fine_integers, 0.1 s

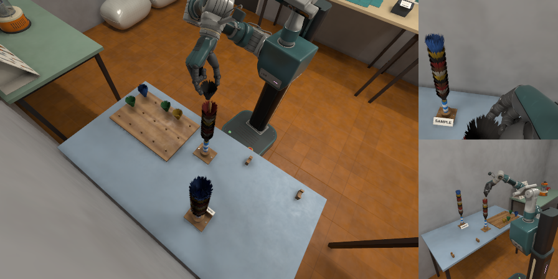R 578 26 448, 2 45 -89, 100 -9 -2, 33, tips 15 12 124, 15 77 126, 6 43 70, -10 41 62, -21 40 56. Base. Camera 904 332 898, -38 -32 -87, -72 69 6
57771,2611,44812,-20467,-18712,-4738,3286,1476,1248,12449,1455,7727,12576,623,4340,6998,-1028,4076,6211,-2136,4004,5625,0,0,0

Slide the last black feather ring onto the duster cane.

57915,3989,44420,-20437,-18610,-4601,1818,1481,1645,12440,1489,7330,12552,621,4340,7039,-1046,4096,6185,-2095,4001,5622,-13,14,0
